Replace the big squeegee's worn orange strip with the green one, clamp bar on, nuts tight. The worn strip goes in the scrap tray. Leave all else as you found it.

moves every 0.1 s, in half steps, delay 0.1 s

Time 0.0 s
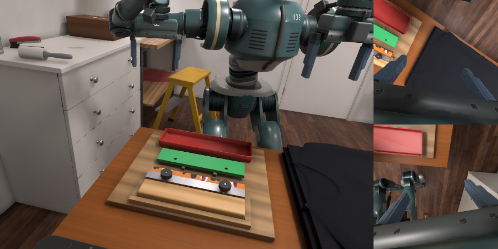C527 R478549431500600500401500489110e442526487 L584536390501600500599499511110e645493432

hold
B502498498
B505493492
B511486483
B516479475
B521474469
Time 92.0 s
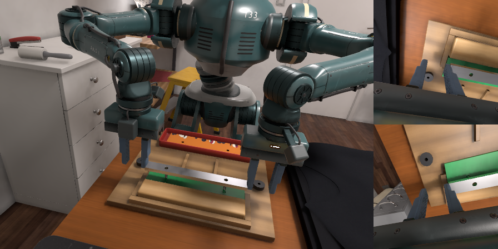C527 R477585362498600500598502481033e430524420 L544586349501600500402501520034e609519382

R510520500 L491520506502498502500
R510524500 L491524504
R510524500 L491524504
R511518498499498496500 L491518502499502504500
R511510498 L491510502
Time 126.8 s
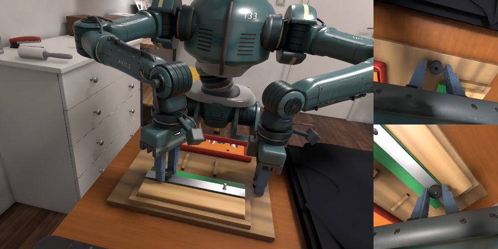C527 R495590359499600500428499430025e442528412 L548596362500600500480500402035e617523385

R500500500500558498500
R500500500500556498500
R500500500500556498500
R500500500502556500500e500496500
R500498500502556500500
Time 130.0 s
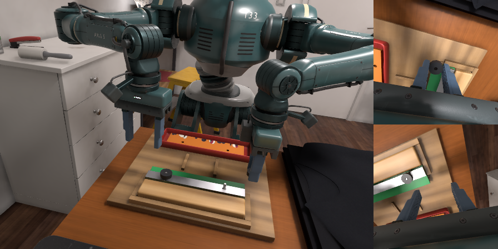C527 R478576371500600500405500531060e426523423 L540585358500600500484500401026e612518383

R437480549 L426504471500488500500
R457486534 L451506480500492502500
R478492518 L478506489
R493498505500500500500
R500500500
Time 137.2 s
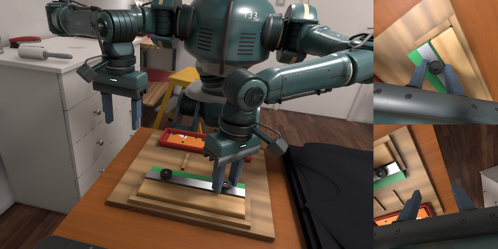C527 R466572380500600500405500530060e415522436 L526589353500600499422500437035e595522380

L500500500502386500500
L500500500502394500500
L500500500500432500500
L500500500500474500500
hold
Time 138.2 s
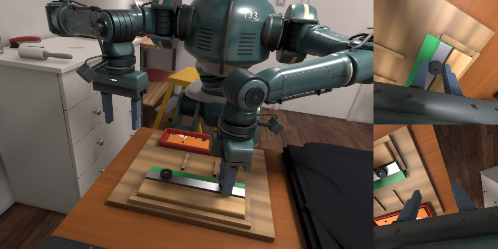C527 R466572380500600500405500530060e415522436 L526589352500600500504500400025e595522380

L500500500500508500500
L500500500500546500500
L500500500500588500500
L500500500500608500500
L500500500498612500500
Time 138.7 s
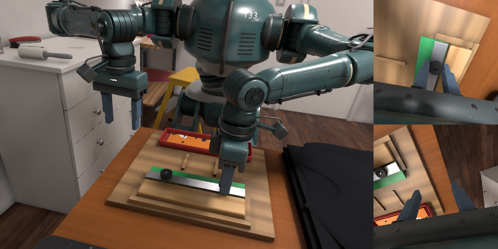C527 R466572380500600500405500530060e415522436 L526589352500600500472500404025e595522380

L500500500498614500500
L500500500500616500500
L500500500500614500500
L500500500498614500500
L500500500498614502500e502492498
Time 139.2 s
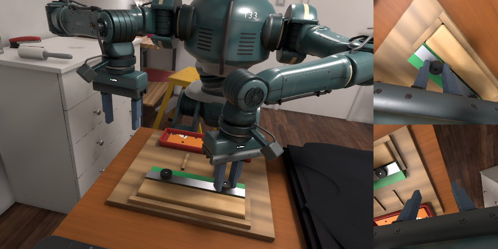C527 R466572380500600500405500530060e415522436 L526589353500600500404500474025e595523380

L500500500500614500500
L500500500500614500500
L500500500500614500500
L500502500500614502500
L500502500500614500500
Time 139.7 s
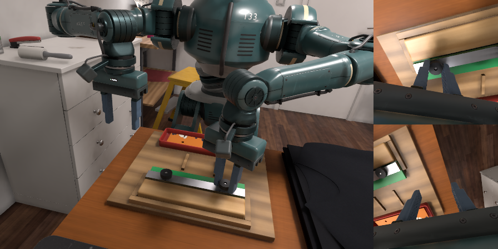C527 R466572380500600500405500531060e415522436 L526589353500600500428500569025e595522380

L500502500500612500500
L500502500500612500500
L500502500500614502500
L500502500500614500500
L500502500500614500500
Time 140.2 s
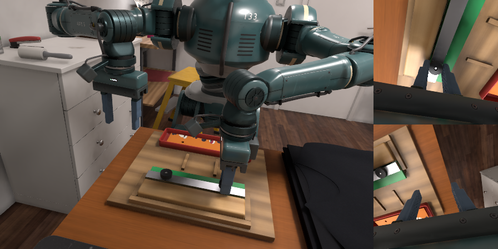C527 R466572380500600500405500530060e415522436 L526590352500600500522500597025e595523380

L500502502500614500500
L500502502500614500500
L500502502500614500500
L500502500500614500500e498494500
L500502500500614500500
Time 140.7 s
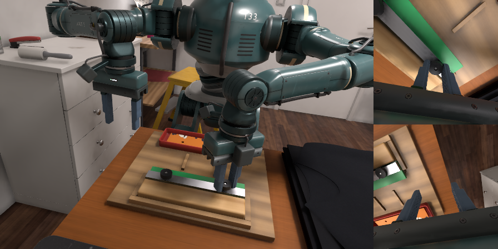C527 R466572380500600500405500530060e415522436 L526590352500600500595500531025e595524380

L500502500500614500500
L500502500500614502500
L500502500500614502500
L500502500500606500500
L500502500500568500500
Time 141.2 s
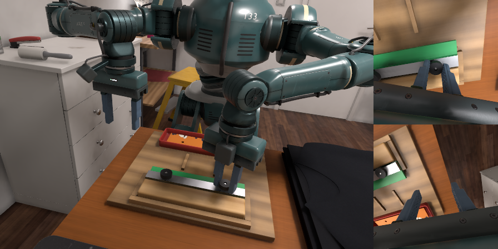C527 R466572380500600500405500530060e415522436 L526590352500600500575500434025e595524380

hold
hold
hold
L500502500500454500510
L500502500500408500500
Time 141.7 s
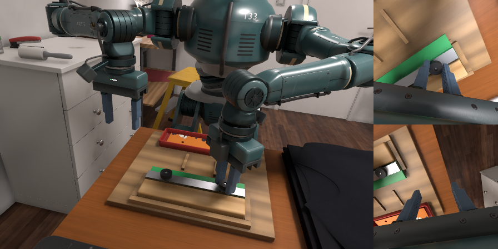C527 R466572380500600500405500530060e415522436 L526590353500600500553500415025e595524380

L500500500500388500500
L500498500500386500500
L500498500500386500500
L500500500500386500500e502492500
L500500500500386500500
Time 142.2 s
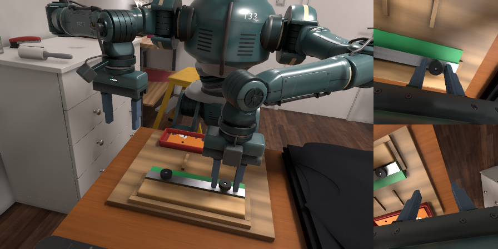C527 R466572380500600500405500530060e415522436 L526590353500600500600500491035e595524380

L500498500500386500500
L500498500500386500500
L500500500500386500500
L500500500500388500500
L500500500500386500500
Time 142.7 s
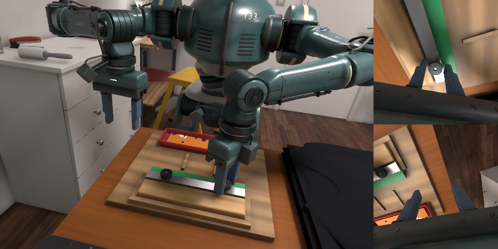C527 R466572380500600500405500530060e415522436 L526590353500600500559500581035e595523380

L500500498500384500500
L500500498500386502500
L500500500500386502500
L500500500500386500500
L500500500502386500500e498492500
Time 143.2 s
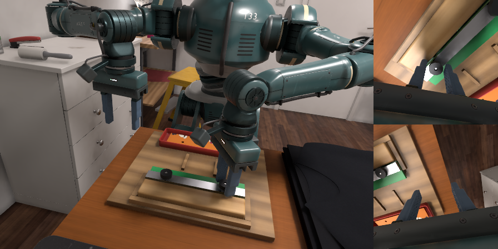C527 R466572380500600500405500530060e415522436 L526590353499600500461500592035e595523380

L500500500502386500500
L500498500500388500500
L500500500500386498500
L500500500500386500500
L500500500500386500500
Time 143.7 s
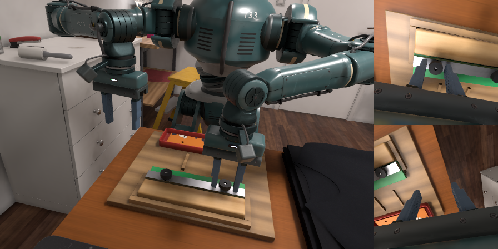C527 R466572380500600500405500530060e415522436 L526590353500600500401500514035e595522380

L500500500500388500500
L500500500500386500500
L500500500502386500500
L500500500502388500500
L500500500500388500500e498492500
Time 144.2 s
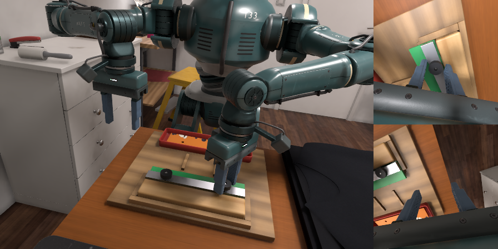C527 R466572380500600500405500530060e415522436 L526590353500600500437500422035e595523380

L500500500500394500500
L500498500500430500500
hold
hold
hold
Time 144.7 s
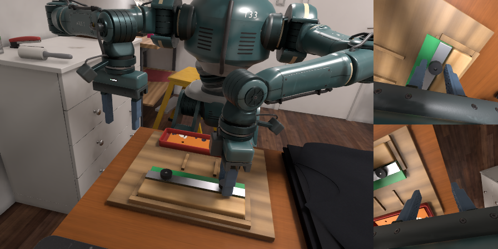C527 R466572380500600500405500530060e415521436 L526589352500600500503500400035e595522380

L500500500500500500488
hold
hold
hold
L500500500500524500500
